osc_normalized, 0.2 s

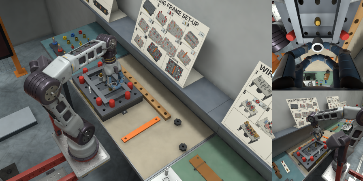R 574 29 148, 0 -22 -98, 100 0 0, 25, tips 18 -20 146, 18 21 146, -18 6 141, -18 -5 141. Base. Camera 86 -825 1161, 40 55 -73, 81 -59 0

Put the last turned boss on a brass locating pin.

[0.005, 0.197, 0.033, 0.000, 0.000, 0.000, 0.84, 0.000, 0.000, 0.000, 0.000, 0.000, 0.000, 0.000, 0.000, 0.000, 0.000, 0.000, 0.000, 0.000, 0.000, 0.000]
